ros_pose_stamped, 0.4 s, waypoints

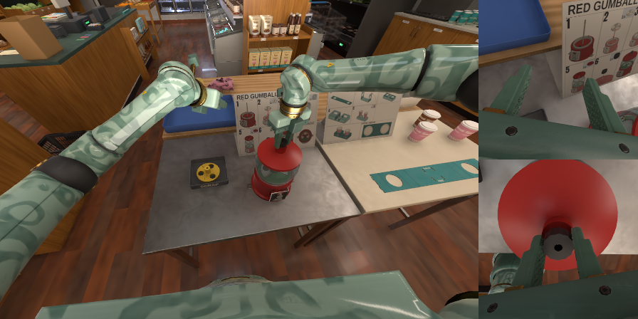R 498 -180 260, 0 -1 -100, 33 -94 1, 31. L 637 38 332, 70 -32 -64, -42 -91 1, 60. Base. Camera 128 -6 634, 64 -5 -77, -8 -100 0
right_pose: {position: {x: 0.4982, y: -0.1800, z: 0.2604}, orientation: {x: 0.986, y: 0.167, z: -0.002, w: 0.004}}
right_gripper: {position: 0.0307}
left_pose: {position: {x: 0.6366, y: 0.0375, z: 0.3319}, orientation: {x: 0.886, y: -0.192, z: 0.413, w: 0.093}}
left_gripper: {position: 0.0599}
base: {forward: 0.0000, left: 0.0000, turn_left: 0.000}

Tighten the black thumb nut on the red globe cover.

right_pose: {position: {x: 0.4996, y: -0.1809, z: 0.2608}, orientation: {x: 0.969, y: -0.245, z: 0.002, w: 0.005}}
right_gripper: {position: 0.0006}
left_pose: {position: {x: 0.6367, y: 0.0373, z: 0.3318}, orientation: {x: 0.886, y: -0.192, z: 0.413, w: 0.092}}
base: {forward: 0.0001, left: -0.0001, turn_left: 0.000}
